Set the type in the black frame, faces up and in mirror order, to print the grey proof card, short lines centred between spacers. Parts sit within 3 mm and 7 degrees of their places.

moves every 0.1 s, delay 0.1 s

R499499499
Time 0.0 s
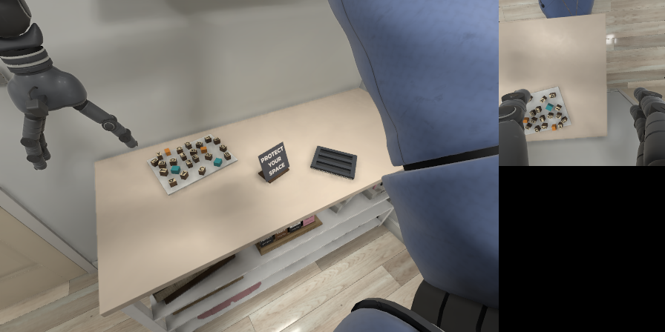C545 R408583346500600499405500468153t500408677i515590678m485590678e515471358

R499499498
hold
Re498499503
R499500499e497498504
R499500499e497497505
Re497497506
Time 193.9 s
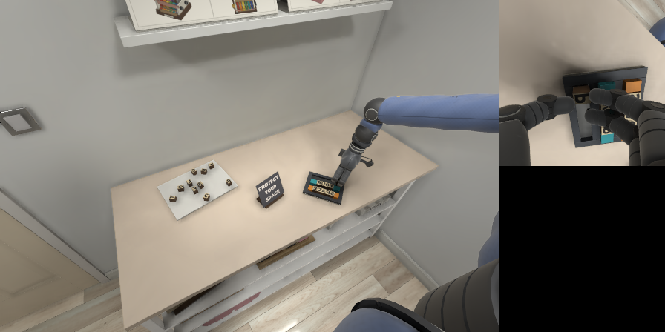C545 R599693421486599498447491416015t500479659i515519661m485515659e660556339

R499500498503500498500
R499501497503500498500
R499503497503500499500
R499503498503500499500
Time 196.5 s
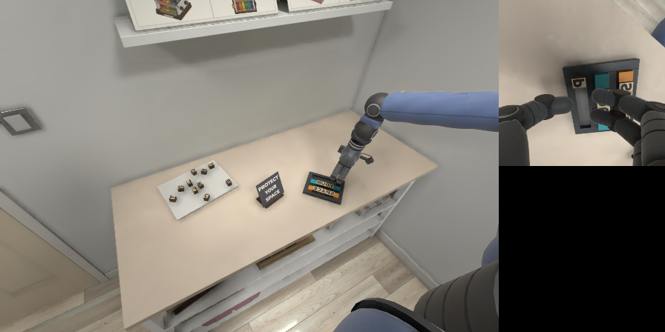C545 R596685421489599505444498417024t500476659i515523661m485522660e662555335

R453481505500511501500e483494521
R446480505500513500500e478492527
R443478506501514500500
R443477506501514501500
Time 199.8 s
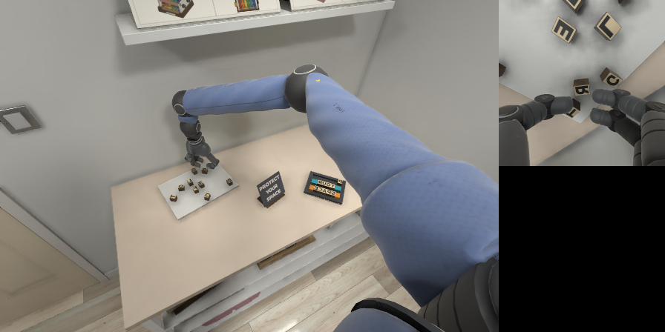C545 R445689441504598518406498535024t500476659i515523661m485523660e537568389

R500499498
hold
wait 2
R500502498500497500500
R499505497500495500500
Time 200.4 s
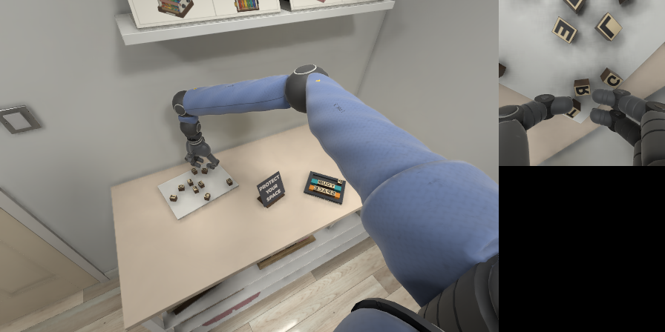C545 R446690440504598519406498534024t500476659i515523661m485523660e538568389

R499507497500495500500
R499507497
R500505498
R499502499
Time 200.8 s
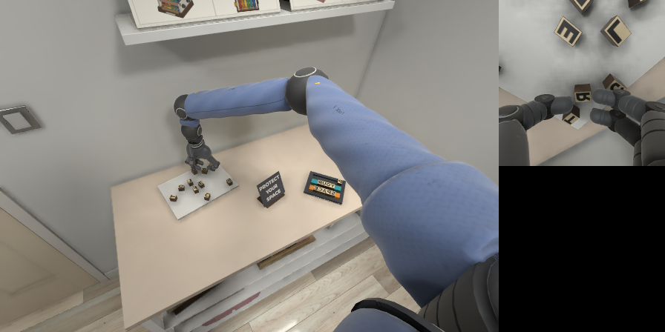C545 R445693440503598518404498529024t500476659i515523661m485523660e538570389

R499500499501499500500
hold
R500499499500500500500
hold
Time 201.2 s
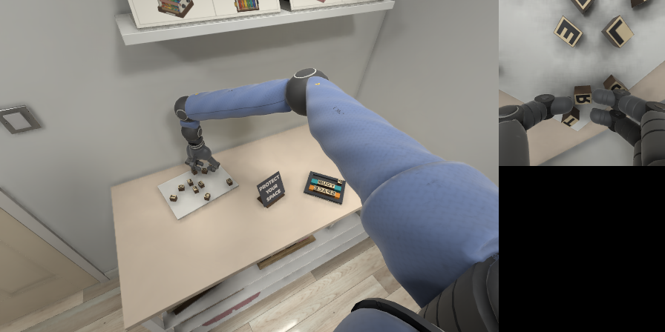C545 R445694440503598519404498528024t500476659i515522660m485523660e538571389

hold
R499498498
hold
hold
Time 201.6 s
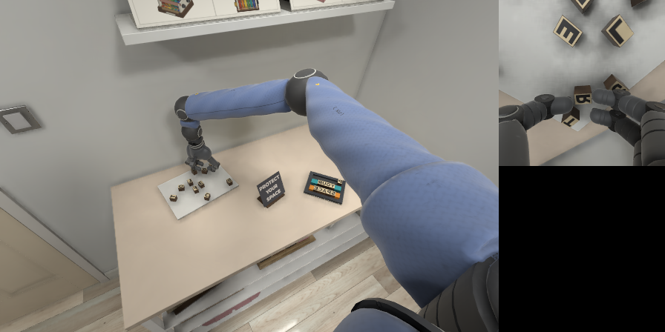C545 R445694440503598519404498528024t500476659i515522660m485523660e538571389

Rt500503500i500497500m500498501
Rt500505500i500495500m500495501
Ri500495500m500495500
Rt500504500i500495500m500494500
Rt500500499i500498499m500499499
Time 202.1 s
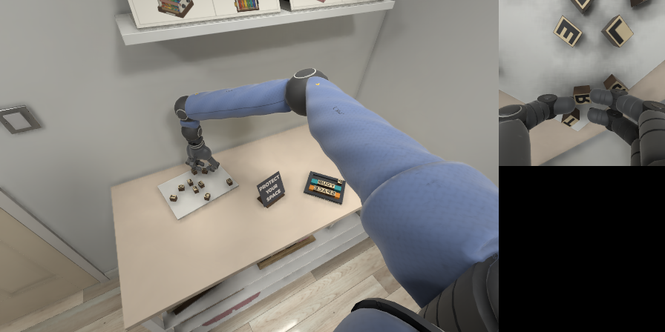C545 R445694440503598519404498528017t500480660i515520661m485518661e538571389

Rt500502497i500497497m500499498
hold
R499497499t500504497i500496498m500498499
R499495499t500504498
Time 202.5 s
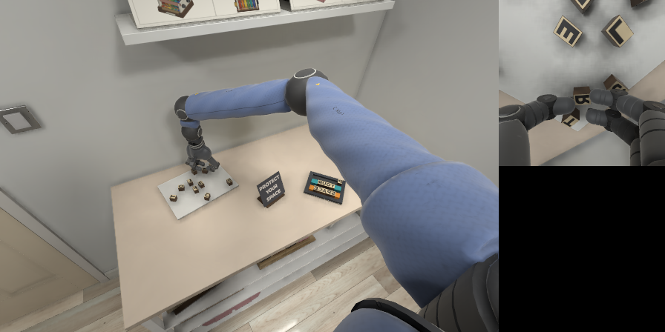C545 R445694440503598519404498528016t500479658i515520660m485516659e538571389

R500491499
R500487498
R500483499t500503499
R500481499e501489500
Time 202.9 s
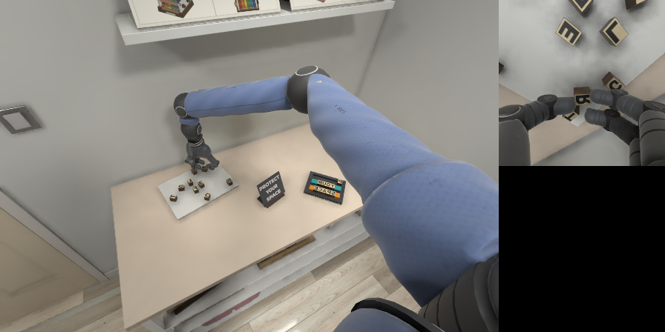C545 R445690439503598519404497528015t500480658i515520660m485515658e539569389

R504479498500499500500
R510478497500497500500
R522482496500495500500
R532485495500492500500
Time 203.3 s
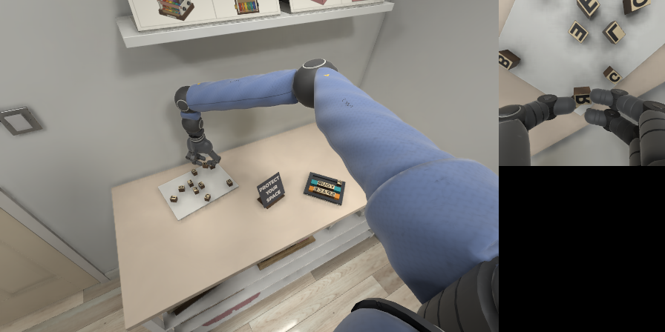C545 R449683439502598519403497526015t500480658i515520660m485515658e543565390

R543488494499489501500
R550488494499488501500e558490498
R554486494499487501500e560487496
R555484493499487500500e560487492
